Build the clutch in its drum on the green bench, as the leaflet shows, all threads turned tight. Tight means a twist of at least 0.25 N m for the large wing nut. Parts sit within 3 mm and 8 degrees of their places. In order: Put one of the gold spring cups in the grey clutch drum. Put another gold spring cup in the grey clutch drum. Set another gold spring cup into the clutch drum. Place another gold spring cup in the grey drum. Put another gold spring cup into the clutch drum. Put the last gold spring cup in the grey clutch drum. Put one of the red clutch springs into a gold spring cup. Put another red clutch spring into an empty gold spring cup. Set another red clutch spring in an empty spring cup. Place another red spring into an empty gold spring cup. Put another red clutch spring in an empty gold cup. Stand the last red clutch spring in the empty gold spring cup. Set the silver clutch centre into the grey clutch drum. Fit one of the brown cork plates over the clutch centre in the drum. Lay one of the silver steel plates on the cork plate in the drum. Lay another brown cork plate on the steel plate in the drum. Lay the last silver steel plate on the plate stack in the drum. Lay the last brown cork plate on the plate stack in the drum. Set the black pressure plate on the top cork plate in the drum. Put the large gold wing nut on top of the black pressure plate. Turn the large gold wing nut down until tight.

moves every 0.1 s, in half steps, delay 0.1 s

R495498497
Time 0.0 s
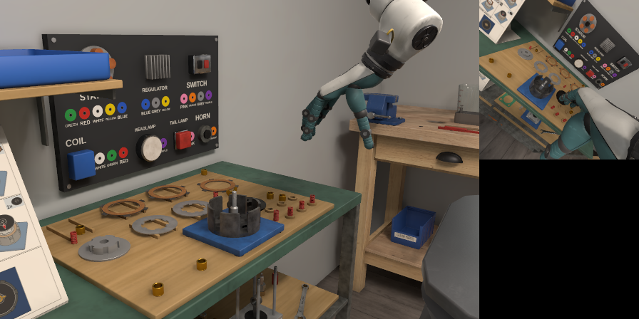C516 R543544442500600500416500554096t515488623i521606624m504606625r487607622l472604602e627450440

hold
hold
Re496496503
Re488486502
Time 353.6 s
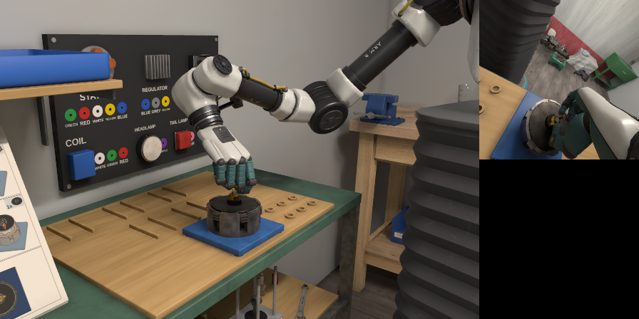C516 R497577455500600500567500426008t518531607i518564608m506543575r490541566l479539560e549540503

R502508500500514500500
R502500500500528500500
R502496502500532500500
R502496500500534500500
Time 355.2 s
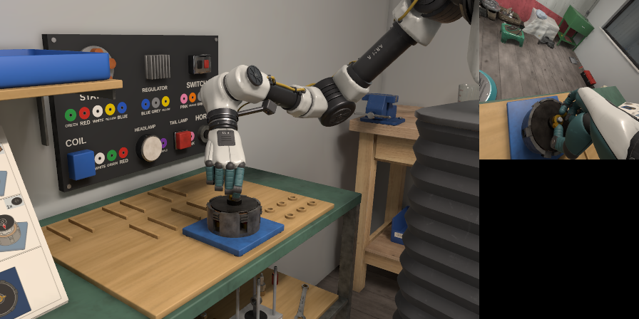C516 R497579456500600501512501401009t515530606i518564608m506543575r490541566l479539560e557539521

Ri499498499
R500496500500506500500
R500494500500520502500t510502499i499498499
R502494500500534502500
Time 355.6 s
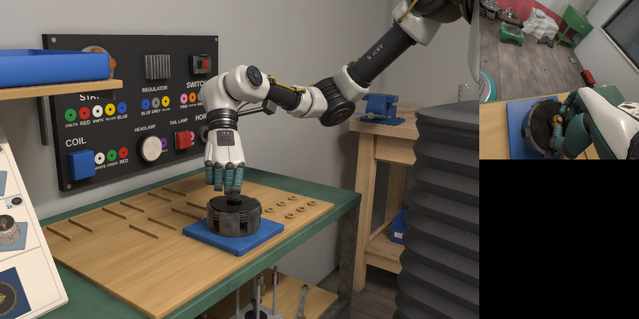C516 R496579456500600501507501400009t516529606i518564608m506543575r490541566l479539560e558539522

R502496502498540500500
R500496502498540500500t511503498
R500496500500542500500
R500494500500536500500
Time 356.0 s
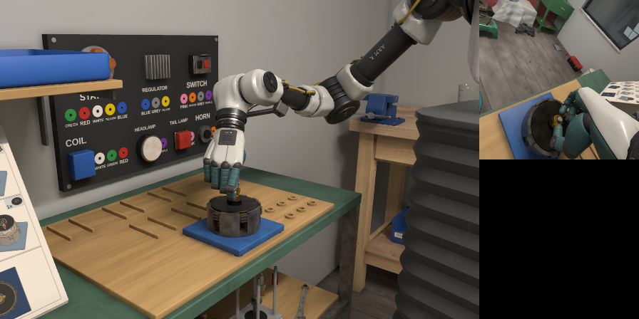C516 R496579456500600500480500402009t516530606i518564608m506543575r490541566l479539560e562539527

R500494500500522502500t512503498
R500496500500510502500
Rt515504498
hold
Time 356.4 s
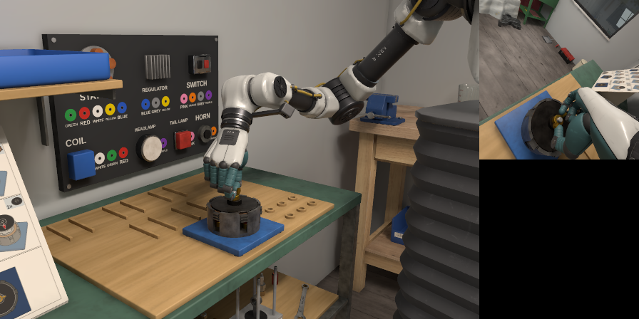C516 R497579456500600500472500404009t514530607i518564608m506543575r490541566l479539560e564540528

Ri498497498
Rt516504497
R500496500500498500500
R500496500500484500500t516505497
R500494500500474500500i499496498
R500490498500472500500
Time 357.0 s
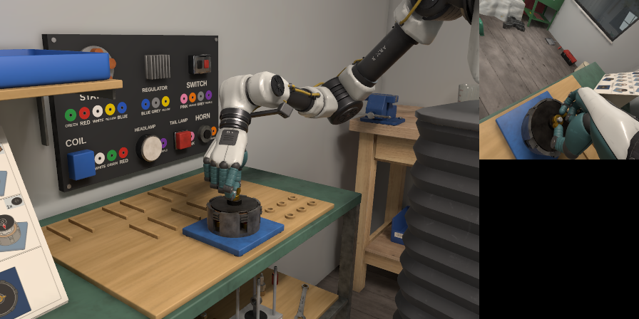C516 R496579456500600500481500402009t516530606i518564608m506543575r490541566l479539560e562539527

R502482498500478500500t514505497
R504474499
R504464499
R506456497t508507496
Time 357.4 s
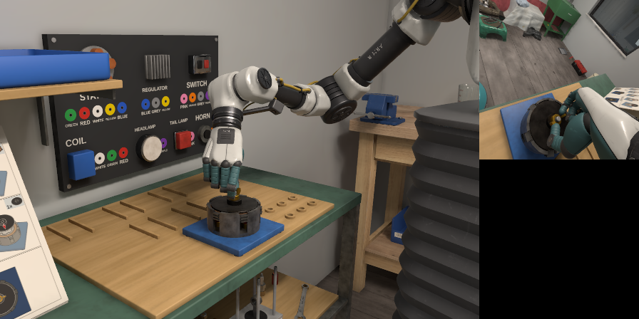C516 R496577456500600500495500400011t522528608i517566609m506543575r490541566l479539560e559537527

R505458495t507508495
R504478499t496500500i499499499
Rt492496502i499502501
Rt491496502
